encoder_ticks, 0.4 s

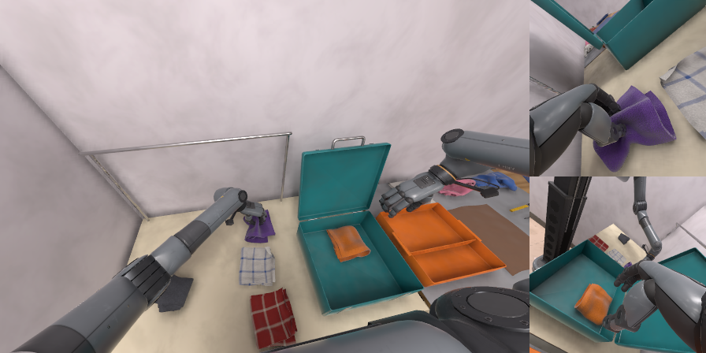R joints 34 107 -59 89 147 -77 -111, 381 -513 265, 0 2 -100, -1 100 2, 59, tips 17 9 124, 27 85 125, 6 85 124, -16 86 121. L joints 39 10 -45 60 67 -58 -59, 555 -48 33, 1 -2 -100, -1 100 -2, 10, tips 18 -37 122, 25 -63 124, 6 -64 124, -14 -60 122. Torso joints 799. Base. Head -10 45. Camera 130 -14 756, 70 -12 -71, -17 -98 0
2437,3261,1382,3059,3726,1170,785,59,17,9,124,27,85,125,6,85,124,-16,86,121,2491,2160,1535,2730,2808,1385,1375,10,18,-37,122,25,-63,124,6,-64,124,-14,-60,122,799,0,0,2048,1935,2561

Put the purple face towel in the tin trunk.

2437,3261,1382,3059,3726,1170,784,59,17,9,124,27,84,125,6,85,124,-16,86,121,2486,2174,1539,2770,2800,1369,1400,0,19,-49,118,24,-55,122,6,-59,122,-14,-60,121,799,0,0,2048,1935,2561
